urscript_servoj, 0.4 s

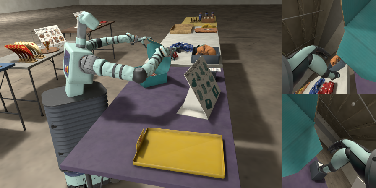R joints 69 64 -38 92 58 -37 42, 722 -220 230, 60 24 -77, 71 28 64, 57, tips 13 5 105, 18 74 106, 3 74 105. L joints 75 68 -49 91 55 -31 47, 724 219 230, 60 -24 -76, -71 29 -65, 57, tips 13 -5 104, 18 -74 105, 4 -74 105. Torso joints 154. Base. Camera -165 -1576 698, 36 83 -43, 90 -42 -6
servoj([1.2101, 1.1165, -0.6696, 1.6061, 1.0042, -0.6438, 0.7244]) # right
rq_move(75) # right
set_thumb([0.013, 0.005, 0.105]) # right
set_index([0.018, 0.074, 0.106]) # right
set_middle([0.003, 0.074, 0.105]) # right
servoj([1.3130, 1.1854, -0.8518, 1.5955, 0.9522, -0.5327, 0.8198]) # left
rq_move(74) # left
set_thumb([0.013, -0.005, 0.104]) # left
set_index([0.018, -0.074, 0.105]) # left
set_middle([0.004, -0.074, 0.105]) # left
set_torso([0.154])
set_base([0.000, 0.000, 0.0000])

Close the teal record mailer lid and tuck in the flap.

servoj([1.2509, 1.0880, -0.7133, 1.5735, 1.0673, -0.5922, 0.6299]) # right
rq_move(74) # right
set_thumb([0.013, 0.004, 0.105]) # right
set_index([0.018, 0.075, 0.106]) # right
set_middle([0.003, 0.075, 0.105]) # right
servoj([1.3641, 1.1538, -0.9014, 1.5683, 1.0265, -0.5025, 0.7406]) # left
rq_move(73) # left
set_thumb([0.013, -0.004, 0.104]) # left
set_middle([0.004, -0.075, 0.105]) # left
set_base([0.000, 0.000, 0.0002])
